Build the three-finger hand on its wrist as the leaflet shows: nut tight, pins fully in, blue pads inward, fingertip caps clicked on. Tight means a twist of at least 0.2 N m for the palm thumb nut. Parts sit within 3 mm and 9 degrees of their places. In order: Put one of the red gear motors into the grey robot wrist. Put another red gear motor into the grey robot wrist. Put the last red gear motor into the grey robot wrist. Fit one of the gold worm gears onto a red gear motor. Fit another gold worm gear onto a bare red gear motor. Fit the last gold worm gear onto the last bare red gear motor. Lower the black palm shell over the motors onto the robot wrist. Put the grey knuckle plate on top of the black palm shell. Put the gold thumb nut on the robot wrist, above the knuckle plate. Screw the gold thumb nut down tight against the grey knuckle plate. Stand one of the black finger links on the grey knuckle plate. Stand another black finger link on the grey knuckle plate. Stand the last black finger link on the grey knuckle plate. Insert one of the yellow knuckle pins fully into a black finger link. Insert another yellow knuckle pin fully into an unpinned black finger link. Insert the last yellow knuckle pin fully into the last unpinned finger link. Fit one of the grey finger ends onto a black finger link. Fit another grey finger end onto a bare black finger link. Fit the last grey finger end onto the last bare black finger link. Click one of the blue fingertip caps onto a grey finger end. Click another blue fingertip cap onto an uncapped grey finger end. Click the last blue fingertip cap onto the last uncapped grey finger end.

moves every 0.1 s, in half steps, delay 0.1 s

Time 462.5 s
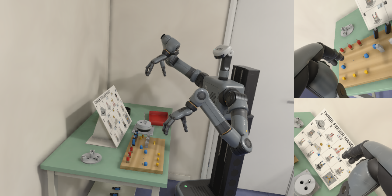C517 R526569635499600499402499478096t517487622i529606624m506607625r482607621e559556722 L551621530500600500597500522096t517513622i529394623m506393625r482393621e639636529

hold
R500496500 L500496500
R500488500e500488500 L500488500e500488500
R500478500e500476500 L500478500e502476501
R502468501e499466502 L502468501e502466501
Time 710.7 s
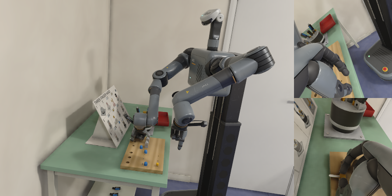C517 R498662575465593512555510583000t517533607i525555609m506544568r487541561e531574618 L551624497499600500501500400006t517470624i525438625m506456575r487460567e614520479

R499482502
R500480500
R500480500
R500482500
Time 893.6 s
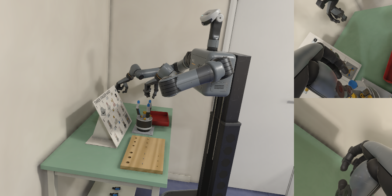C517 R463625700500600500401500516007t517530607i525563609m506544575r487540567e574571723 L519607634497600495580499440024t516474624i525433625m506433625r487460566e537565530

L493494475502486501500t501510500i501490500m500490500
L487490456503476499500t500511500i501489500m500489500
L482486437503466499500
L477486422503456497500
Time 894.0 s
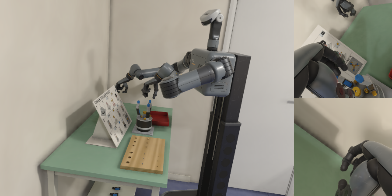C517 R463625700500600500401500516007t517530607i525563609m506544575r487540567e574571723 L516605626498600497589500455045t517484624i526422625m506422625r487460566e539566524

L475488417505452498500e522502451
L477500428504460500500
L481512445502470501500
L489530468500480500500
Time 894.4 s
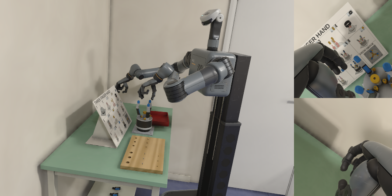C517 R463625700500600500401500516007t517530607i525563609m506544575r487540567e574571723 L512605610500600500598500482047t517485624i526421625m506421625r487460566e544567515

L495542485498490499500
L496552494498496499500
L498554499
L498556499
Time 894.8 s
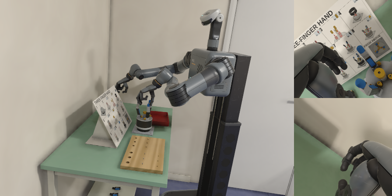C517 R463625700500600500401500516007t517530607i525563609m506544575r487540567e574571723 L511615608500600499599500487048t517485624i526421625m506421625r487460566e547572514

L500554500e508514501
L500548500
L500538500
L500528500
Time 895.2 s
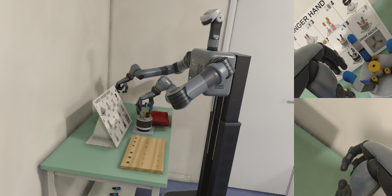C517 R463625700500600500401500516007t517530607i525563609m506544575r487540567e574571723 L511626608500600499599500487048t517485624i526421625m506421625r487460566e549575515

L500518500
L500508500
hold
hold
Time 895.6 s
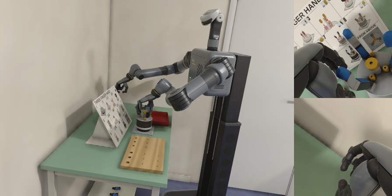C517 R463625700500600500401500516007t517530607i525563609m506544575r487540567e574571723 L510628608500600499599500487048t517485624i526421625m506421625r487460566e549576515

L497498507
L494498515500498500500
L493498517
L497498514
hold
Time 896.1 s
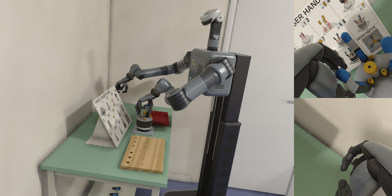C517 R463625700500600500401500516007t517530607i525563609m506544575r487540567e574571723 L509628611500600499599500488048t517485624i526421625m506421625r487460566e548576518

L500500500
L501500496
L502502494
L502502494
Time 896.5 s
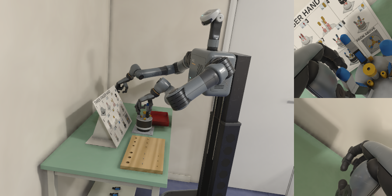C517 R463625700500600500401500516007t517530607i525563609m506544575r487540567e574571723 L509628611500600499599500488048t516485624i526421625m506421625r487460566e548576518

L502500494
L502500494
L502500494
L504500491
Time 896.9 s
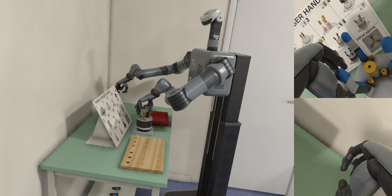C517 R463625700500600500401500516007t517530607i525563609m506544575r487540567e574571723 L510628610500600499599500488048t516485624i526421625m506421625r487460566e549576517

L504500489
L503500493
L501500496
hold
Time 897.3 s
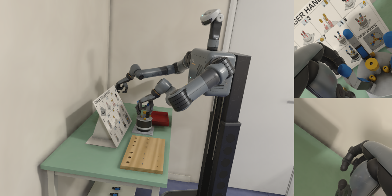C517 R463625700500600500401500516007t517530607i525563609m506544575r487540567e574571723 L510628608500600499599500488048t516485624i526421625m506421625r487460566e549576515

hold
L500492500e496494499
L500484500e494490498
L500472500e493486497
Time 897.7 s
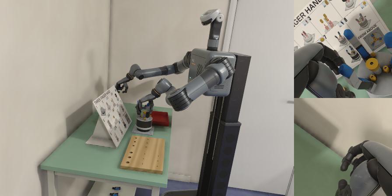C517 R463625700500600500401500516007t517530607i525563609m506544575r487540567e574571723 L510627608500600499599500488048t516485624i526421625m506421625r487460566e549575515

L500462500e493486497
L500450500500502500500e491482496
L497444501500504500500e489478496
L491444507500514500500e487470495
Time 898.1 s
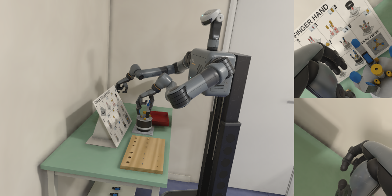C517 R463625700500600500401500516007t517530607i525563609m506544575r487540567e574571723 L510617608500600500599500487048t516485624i526421625m506421625r487460566e547571514

L482448512500528500500
L470458522500546500500
L460474531500558500500
L454496535500564500500
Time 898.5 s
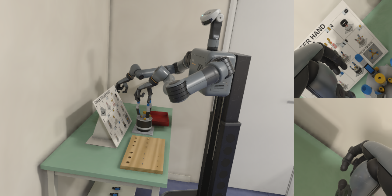C517 R463625700500600500401500516007t517530607i525563609m506544575r487540567e574571723 L504608613500600499590500457048t516485624i526421625m506421625r487460566e544564513

L454516533502566501500
L464534526502556501500
L475546518502542501500e491492512
L487556510503526499500
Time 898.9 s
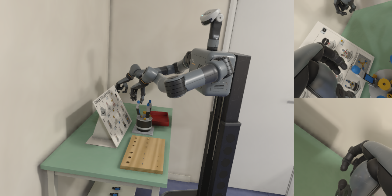C517 R463625700500600500401500516007t517530607i525563609m506544575r487540567e574571723 L496614619499600499566500425048t516485624i526421625m506421625r487460566e542560515

L494558504502512501500
L497554501
L500546500
L500532500500500500500
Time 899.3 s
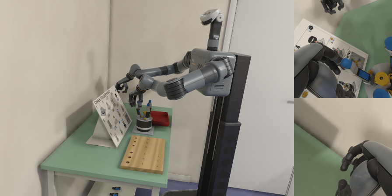C517 R463625700500600500401500516007t517530607i525563609m506544575r487540567e574571723 L495625619499600500562500421048t516485624i526421625m506421625r487460566e543565516

L501522498
L501510498
hold
hold
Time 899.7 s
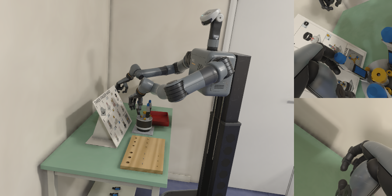C517 R463625700500600500401500516007t517530607i525563609m506544575r487540567e574571723 L495628619499600500561500421048t516485624i526421625m506421625r487460566e543566517

L509500499
L518498499
L519498497
L514498497
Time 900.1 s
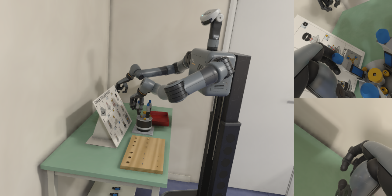C517 R463625700500600500401500516007t517530607i525563609m506544575r487540567e574571723 L498628619499600499562500421048t516485624i526421625m506421625r487460566e544567515

hold
hold
L497500501i500500499
L495500502
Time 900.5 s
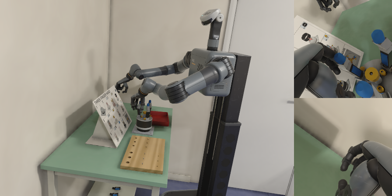C517 R463625700500600500401500516007t517530607i525563609m506544575r487540567e574571723 L499628619499600499562500421048t516485624i526421625m506421625r487460566e544567515

L493502501
L494502500
L496500500
L496500500
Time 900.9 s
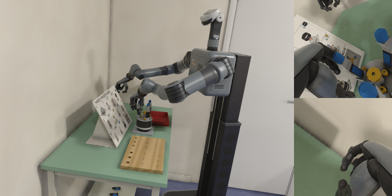C517 R463625700500600500401500516007t517530607i525563609m506544575r487540567e574571723 L497628619499600499562500421048t516485624i527421624m506421625r487460566e544567516

L491500501
L488500502500498500500
L491498501
hold
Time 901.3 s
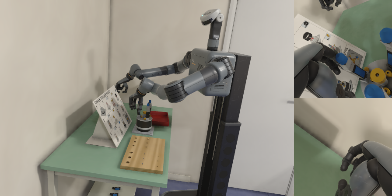C517 R463625700500600500401500516007t517530607i525563609m506544575r487540567e574571723 L496628620499600499562500422048t516485624i527421624m506421625r487460566e543567517

hold
hold
L501494498
L500486500
L500474500
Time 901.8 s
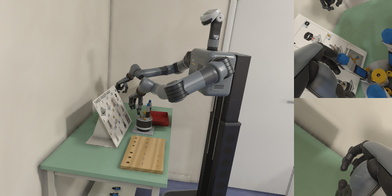C517 R463625700500600500401500516007t517530607i525563609m506544575r487540567e574571723 L496626619499600500562500422048t516485624i527421624m506421625r487460566e543566516

L500462500
L500450500500502500500e490466494
L504440501500506500500
L507432503500516500500
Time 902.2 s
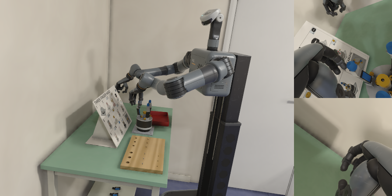C517 R463625700500600500401500516007t517530607i525563609m506544575r487540567e574571723 L496616619499600500561500420048t516485624i527421624m506421625r487460566e541560515

L516428509500528500500
L529428518500544500500
L543434526501556498500
L556458533501566498500
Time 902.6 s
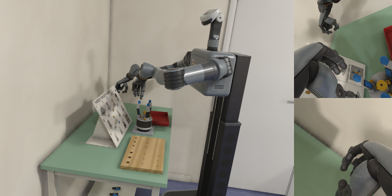C517 R463625700500600500401500516007t517530607i525563609m506544575r487540567e574571723 L502601623499600500534501406048t516485624i527421624m506421625r487460566e539548515

L559488536498572499500
L557526536498572499500
L551554533501566498500
L538570524501554498500
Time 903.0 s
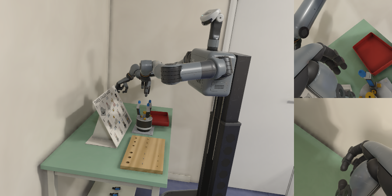C517 R463625700500600500401500516007t517530607i525563609m506544575r487540567e574571723 L514605631499600500483500401048t516485624i527421624m506421625r487460566e535549523

L524574516500542500500
L514570508500526500500
L507564503500512500500
L502554501
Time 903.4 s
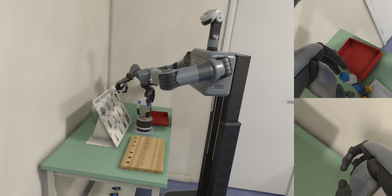C517 R463625700500600500401500516007t517530607i525563609m506544575r487540567e574571723 L517620633499600500463500407048t516485624i527421624m506421625r487460566e535558529

L500544500e503518508
L501532498e500506504
L498518499e501506503
L500508500e501506503
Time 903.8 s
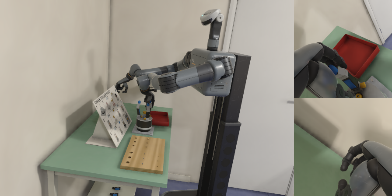C517 R463625700500600500401500516007t517530607i525563609m506544575r487540567e574571723 L517627633499600500462500407048t516485624i527421624m506421625r487460566e536561530

Le500502500
hold
hold
hold
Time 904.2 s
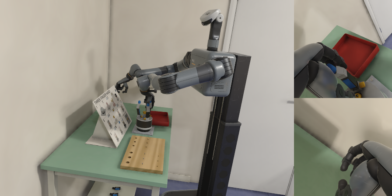C517 R463625700500600500401500516007t517530607i525563609m506544575r487540567e574571723 L517628633499600500463500407048t516485624i527421624m506421625r487460566e536561530

L494498493
L490498487
L489498485
L492500488
L496500494
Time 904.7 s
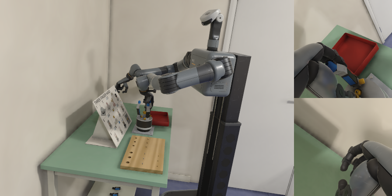C517 R463625700500600500401500516007t517530607i525563609m506544575r487540567e574571723 L515627631499600500463500407048t516485624i527421624m506421625r487460566e536561528

hold
L501500503
L504502506
L504502506
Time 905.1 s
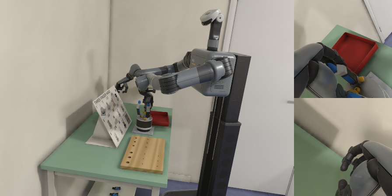C517 R463625700500600500401500516007t517530607i525563609m506544575r487540567e574571723 L515627631499600500463500407048t516485624i527420624m506421625r487460566e536561529

L505500504
L503500503
L503500503
L506500507
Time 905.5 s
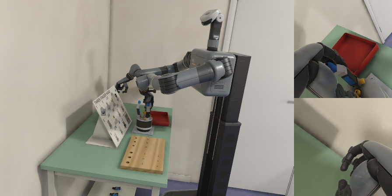C517 R463625700500600500401500516007t517530607i525563609m506544575r487540567e574571723 L516628632499600500463500407048t516485624i527420624m506421625r487460566e536561529

L507500509
L506500507
hold
hold
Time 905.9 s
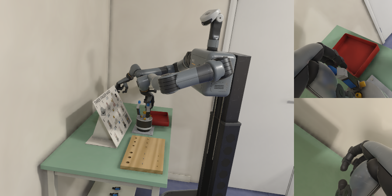C517 R463625700500600500401500516007t517530607i525563609m506544575r487540567e574571723 L517628633499600500463500407048t516485624i527420624m506421625r487460566e536561530

hold
L500494500
L500486500
L500474500
L500464500
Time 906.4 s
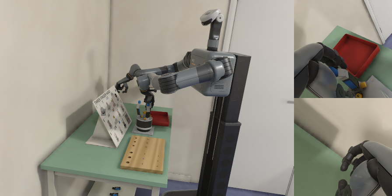C517 R463625700500600500401500516007t517530607i525563609m506544575r487540567e574571723 L517626633499600500463500407048t516485624i527420624m506421625r487460566e536560530

L500456500
L501448498498498499500e494470493
L500448494498494499500e496470488
L500450489500488500500e500472478
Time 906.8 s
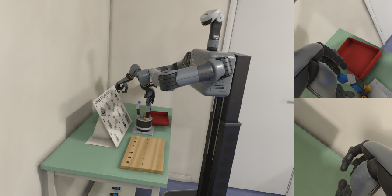C517 R463625700500600500401500516007t517530607i525563609m506544575r487540567e574571723 L517616633499600500464499407048t516485624i527420624m506421625r487460566e535555528

L499456476501476498500e507474462
L500464463501464498500
L499472448500450500500
L500478440500438500500
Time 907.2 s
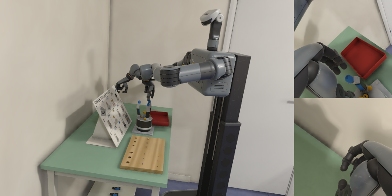C517 R463625700500600500401500516007t517530607i525563609m506544575r487540567e574571723 L517607627499600500484500401048t516485624i527420624m506421625r487460566e538549517

L502480436500432500500
L502482436501430498500
L501482434501430498500
L498482435500430500500
